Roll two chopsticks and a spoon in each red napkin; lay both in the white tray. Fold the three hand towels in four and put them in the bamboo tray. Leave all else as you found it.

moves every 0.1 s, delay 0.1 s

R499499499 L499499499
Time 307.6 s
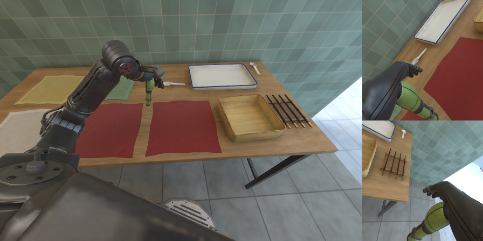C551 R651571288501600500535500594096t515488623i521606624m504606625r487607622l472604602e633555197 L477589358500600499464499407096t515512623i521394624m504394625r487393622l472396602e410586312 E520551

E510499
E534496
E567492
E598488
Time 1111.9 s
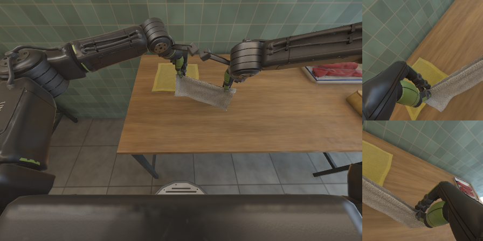C557 R549593347499600507543494590001t513533625i524548625m506551625r490543556l478542551e605520293 L505590370505600503456505410001t518467625i525452625m506451625r490457556l478458551e423549312 E500557

R510499504501506500500 L513499514502506499500
R509499504502506500500 L512500513502505499500
R509499504502506499500 L512500513502505499500
R509499504501506499500 L512500513501505499500
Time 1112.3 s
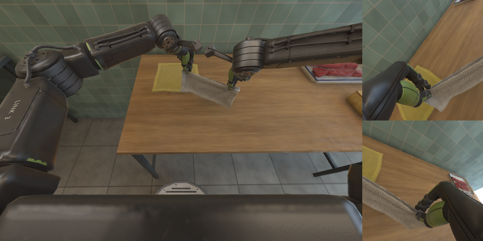C557 R554593350501600509551492586001t513533625i524548625m506551625r490543556l478542551e606520293 L512590377507600505448507415001t518467625i525451625m506451625r490457556l478458551e430551314 E500557

R508499504501505499500 L512500513501505500500
R508500504501505499500 L512499513502505500500
R508500504501505499500e496498502 L511499512502505499500
R508499504501505499500 L511500512502505499500
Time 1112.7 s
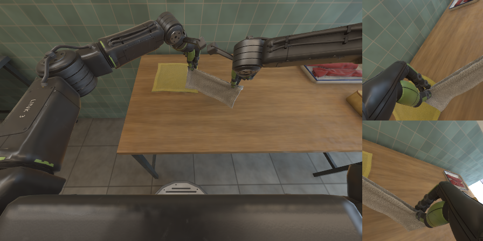C557 R558593353503599510558490581001t513534625i524548625m506551626r490543556l478542551e606521293 L519590383508600505441509419001t518467625i525451625m506451625r490457556l478458551e438552315 E500557

R507499504501505499500 L510500512501505499500
R507500504501505499500 L510500511501504499500
R507500504501504499500 L510500511502504499500
R506500503501504499500 L509500511502504500500
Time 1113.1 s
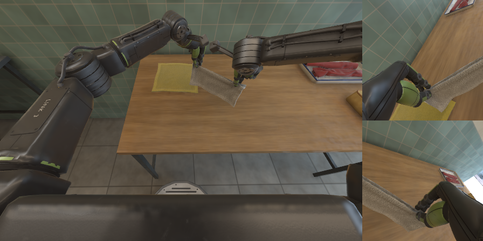C557 R562593355505599511564489576001t513534625i524548625m506551626r490543556l478542551e605521294 L525591388510599506436511424001t518467625i525451625m506451625r490457556l478458551e447553316 E500557

R506500503501504499500 L509500510501504500500
R506500503501504499500 L508501509501504499500e526498499
R505500503501504499500 L507501508501503499500e525496498
L503499505e517496498
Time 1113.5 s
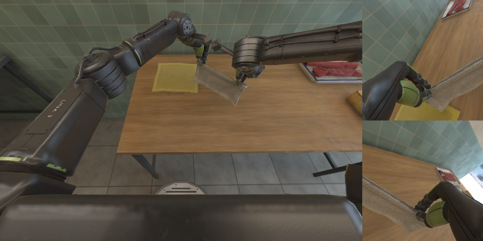C557 R565594357506599512569487572001t512534625i524548625m506551626r490543556l478542551e604522295 L530591393512599506431513429001t519467625i525451625m506451625r490457556l478458551e457553315 E500557

R500499499
L497498499501500500500
hold
hold
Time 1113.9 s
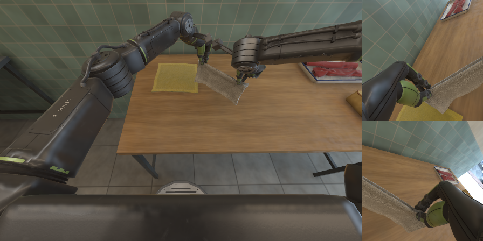C557 R566594358507599512570486570001t512534625i524548625m506551626r490543556l478542551e604522295 L532591394513599507430514430000t519467625i525451625m506451625r490457556l478458551e461552315 E500557

hold
hold
hold
hold
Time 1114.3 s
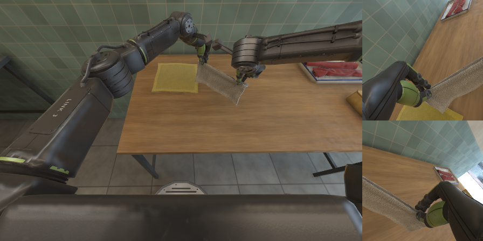C557 R566594358507599512570486570001t512534625i524548625m506551626r490543556l478542551e604522295 L532591394513599507430514430000t519467625i525451625m506451625r490457556l478458551e461552315 E500557

hold
hold
hold
hold
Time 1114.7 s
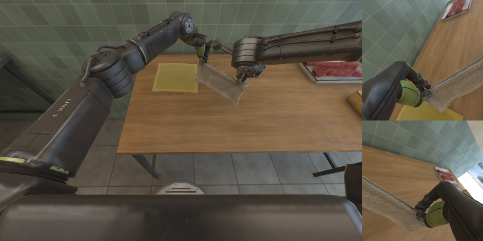C557 R566594358507599512570486570001t512534625i524548625m506551626r490543556l478542551e604522295 L532591394513599507430514430000t519467625i525451625m506451625r490457556l478458551e461552315 E500557

hold
hold
hold
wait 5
B500495500
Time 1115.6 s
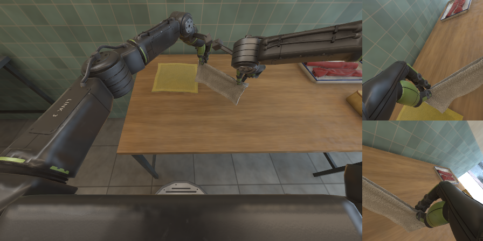C557 R566594358507599512570486570001t512534625i524548625m506551626r490543556l478542551e604522295 L532591394513599507430514430000t519467625i525451625m506451625r490457556l478458551e461552315 E500557

B500486500
B500477500
B500468500
B500461500
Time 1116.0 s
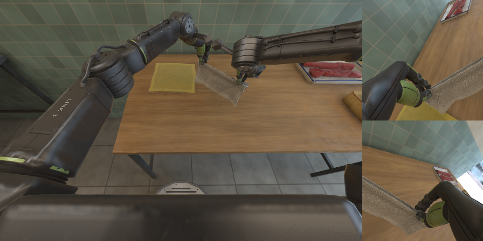C557 R566594358508599512570486570001t512534625i524548625m506551626r490543556l478542551e605522295 L532591394513599507430514430000t519467625i525451625m506451625r490457556l478458551e462552315 E500557

B500455500
B500450500
B500446500
B500444500
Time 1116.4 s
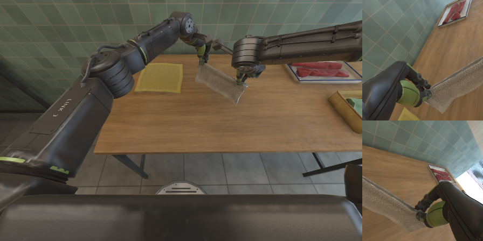C557 R566594358507599512570486570001t512534625i524548625m506551626r490543556l478542551e601522295 L532591394513599507430514430000t519467625i525451625m506451625r490457556l478458551e458552315 E500557

B501442500
B501441500
B500443500
B500445500
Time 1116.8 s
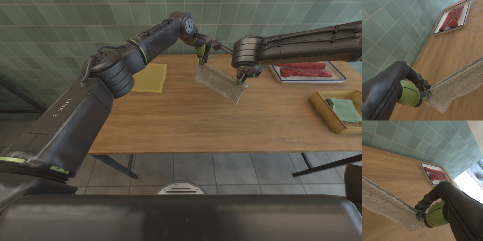C557 R566594358507599512570486570001t512534625i524548625m506551626r490543556l478542551e600522295 L532591394513599507430514430000t519467625i525451625m506451625r490457556l478458551e458552315 E500557

B500449500
B500454500
B500460499
B500467500
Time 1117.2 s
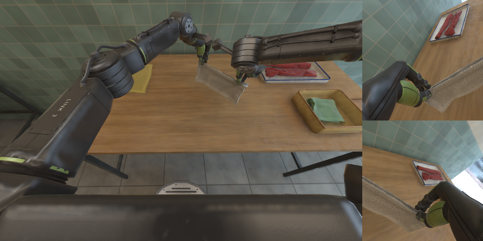C557 R565594358507599512570486570001t512534625i524548625m506551626r490543556l478542551e600522295 L531591394512599507430514430000t519467625i525451625m506451625r490457556l478458551e457552315 E500557

B500474500
B500482500
B500491500
hold
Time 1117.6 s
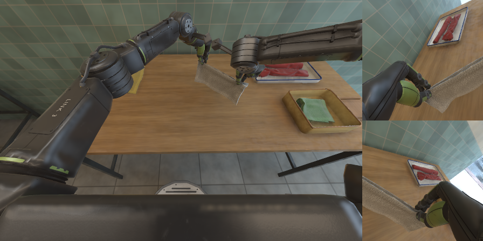C557 R565594358507599512570486570001t512534625i524548625m506551626r490543556l478542551e602522295 L531591394512599507430514430000t519467625i525451625m506451625r490457556l478458551e458552315 E500557

hold
hold
hold
hold
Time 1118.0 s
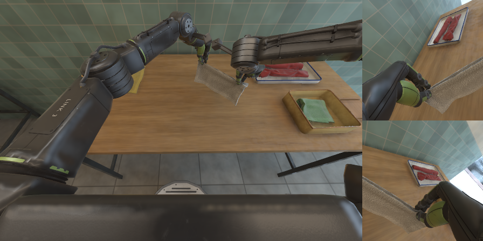C557 R566594358507599512570486570001t512534625i524548625m506551626r490543556l478542551e604522295 L532591394513599507430514430000t519467625i525451625m506451625r490457556l478458551e461552315 E500557

hold
L497498499
hold
hold
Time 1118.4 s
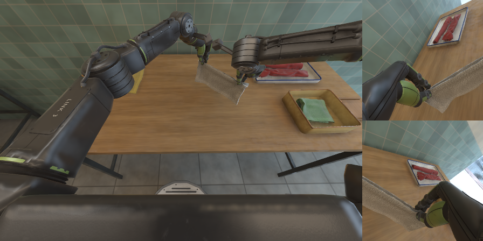C557 R566594358507599512570486570001t512534625i524548625m506551626r490543556l478542551e603522295 L531591394513599507430514430000t519467625i525451625m506451625r490457556l478458551e461552315 E500557

R499499499 L499499498
L499499498
hold
hold
